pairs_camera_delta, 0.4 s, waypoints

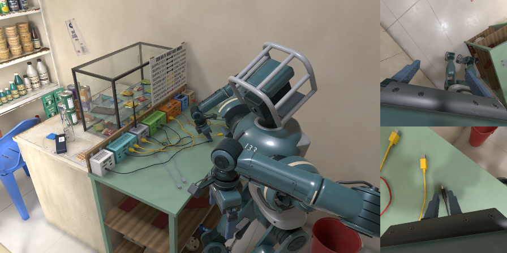R 112 67 1757, 38 68 63, 38 50 -78, 23. L 82 241 797, -2 85 53, -27 -52 81, 110. Base. Camera 1800, 2 -85 -53

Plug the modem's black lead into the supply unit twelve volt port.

R: position x=+1 y=+15 z=+10 rotation rx=-0.1 ry=+0.2 rz=+0.0 grip=-23 | L: position x=+0 y=+0 z=+0
